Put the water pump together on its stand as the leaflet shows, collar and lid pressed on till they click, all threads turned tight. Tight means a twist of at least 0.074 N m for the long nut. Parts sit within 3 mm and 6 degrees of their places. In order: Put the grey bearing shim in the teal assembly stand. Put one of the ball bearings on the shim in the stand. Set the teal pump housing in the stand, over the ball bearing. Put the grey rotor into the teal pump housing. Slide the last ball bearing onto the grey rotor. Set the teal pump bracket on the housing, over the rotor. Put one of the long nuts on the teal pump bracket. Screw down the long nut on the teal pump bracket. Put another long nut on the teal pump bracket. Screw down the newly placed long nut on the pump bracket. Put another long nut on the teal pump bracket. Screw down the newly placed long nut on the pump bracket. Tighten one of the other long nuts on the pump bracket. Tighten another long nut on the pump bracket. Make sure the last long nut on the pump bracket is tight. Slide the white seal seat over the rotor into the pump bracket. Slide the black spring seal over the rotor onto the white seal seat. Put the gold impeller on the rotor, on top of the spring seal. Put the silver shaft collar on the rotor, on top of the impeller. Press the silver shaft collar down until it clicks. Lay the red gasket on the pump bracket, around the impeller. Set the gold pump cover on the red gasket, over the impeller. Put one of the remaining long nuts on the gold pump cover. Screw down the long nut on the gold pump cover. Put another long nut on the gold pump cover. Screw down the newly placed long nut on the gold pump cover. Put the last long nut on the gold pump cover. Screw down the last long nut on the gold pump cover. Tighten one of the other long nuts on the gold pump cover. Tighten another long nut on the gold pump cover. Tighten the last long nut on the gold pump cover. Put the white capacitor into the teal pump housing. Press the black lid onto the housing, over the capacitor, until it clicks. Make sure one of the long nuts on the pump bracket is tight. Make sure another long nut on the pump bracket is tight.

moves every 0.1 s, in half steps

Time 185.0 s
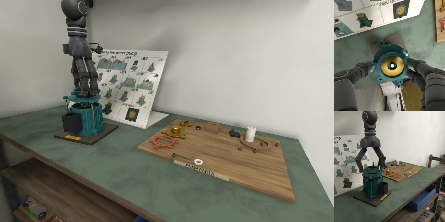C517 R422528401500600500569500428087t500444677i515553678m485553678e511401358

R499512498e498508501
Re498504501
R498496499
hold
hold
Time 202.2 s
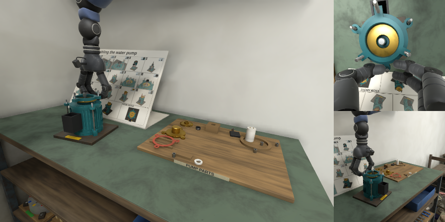C517 R426541415499600500410499544015t500480660i515518660m485518660e508413360

R494498492
R512498503t500502499
R515498505
R508496500t500502499
Rt500500499
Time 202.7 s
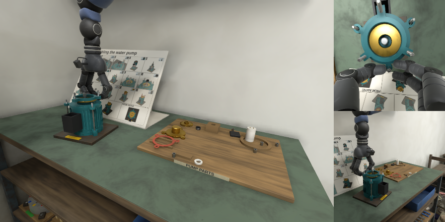C517 R428541415499600500410500544014t500481659i515518660m485518660e509413359

hold
hold
hold
R512498495
R523498494
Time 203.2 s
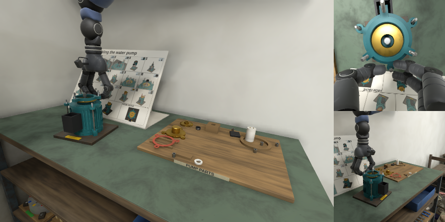C517 R430541415500600500410500544014t500481658i515518660m485518660e510413358

R515498505e505496497
R499498516
R499498525
R509496526i500497500
R521498514
